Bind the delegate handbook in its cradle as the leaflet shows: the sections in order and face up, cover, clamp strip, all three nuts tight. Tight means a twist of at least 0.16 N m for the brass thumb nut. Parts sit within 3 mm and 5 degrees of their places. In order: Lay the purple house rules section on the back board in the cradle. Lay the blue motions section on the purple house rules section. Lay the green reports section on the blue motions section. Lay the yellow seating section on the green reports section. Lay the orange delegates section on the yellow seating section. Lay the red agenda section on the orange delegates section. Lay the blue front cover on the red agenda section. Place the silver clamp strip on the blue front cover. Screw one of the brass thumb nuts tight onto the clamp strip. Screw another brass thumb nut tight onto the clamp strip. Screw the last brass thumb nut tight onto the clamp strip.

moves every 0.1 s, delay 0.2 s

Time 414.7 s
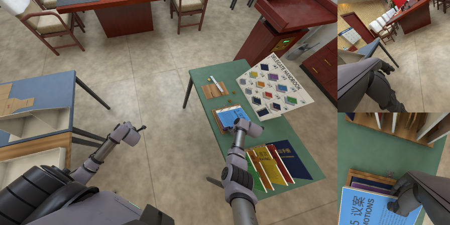C567 R625708311511560579491580441016t515531625i522561625m505564625r488562622l468566609e570632232 L441702300504600505572501431096t515512623i526395624m505394625r484394622l460398603e400643220

R499459481495486490500m500496500l500498500
R501446482495482487500m500494499
R501439480494479485500
R501438477493476484500l500499500
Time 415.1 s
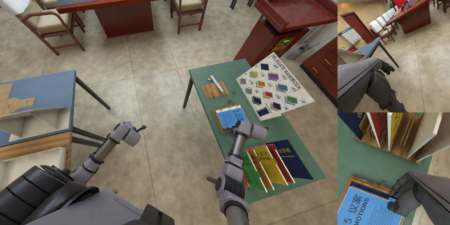C567 R623697301507567574508574433017t515532624i522562625m505565627r488562622l468564609e565641222 L441702300504600505572501431096t515512623i526395624m505394625r484394622l460398603e400643220

R502441475493475483500t500499500i500501500m500500499r500501500l500501500
R502450471493475483500
R502461467493475482500
R503473463493474482500r500501500
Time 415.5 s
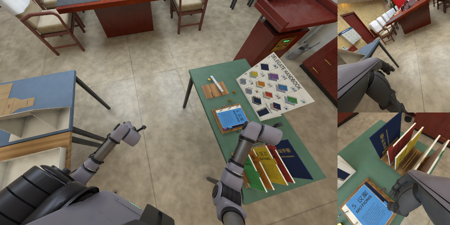C567 R623673291499573568545561435016t515532624i522562625m505562625r488562622l468564609e562645214 L441702300504600505572501431096t515512623i526395624m505394625r484394622l460398603e400643220

R503484460493473482500
R504493458493474482500
R503498455493474481500
R503501455493475482500
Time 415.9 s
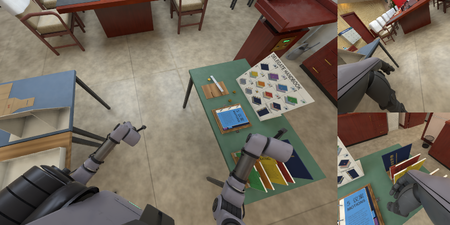C567 R624663275494581559579539453016t515531624i522563625m505562625r488563622l468564609e562649201 L441702300504600505572501431096t515512623i526395624m505394625r484394622l460398603e400643220

R503502456493475483500
R504501457493475483500
R503501457493475483500
R502502458493476484500
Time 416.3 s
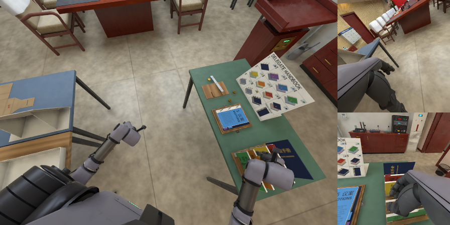C567 R625664256497588548598512484017t515531624i522563625m505563625r488563622l468564609e565650173 L441702300504600505572500431096t515512623i526395624m505394625r484394622l460398603e400643220

R502504462494479485500
R502511469496484489500
R502520475497488493500
R502525482499493496500
